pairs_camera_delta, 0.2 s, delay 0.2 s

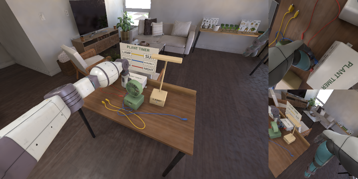R 426 -92 342, 0 75 66, 7 -66 75, 119, tips 21 -14 152, 30 130 154, 6 130 155. L -13 -43 974, 63 19 75, 39 -91 -10, 0, tips 23 -68 144, 31 -90 157, 9 -54 93. Base. Camera 670, 0 -75 -66

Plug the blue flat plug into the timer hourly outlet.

R: position x=+0 y=+0 z=+1 thumb thumb_x=+0 thumb_y=+0 thumb_z=+0 index index_x=+0 index_y=+0 index_z=+0 | L: position x=+2 y=-2 z=+3 rotation rx=-0.4 ry=+1.3 rz=-1.5 grip=+1 thumb thumb_x=+4 thumb_y=-10 thumb_z=-5 index index_x=-1 index_y=+15 index_z=-3 middle middle_x=+0 middle_y=+0 middle_z=+0 | base forward=+0 left=+0 turn_left=+0.0
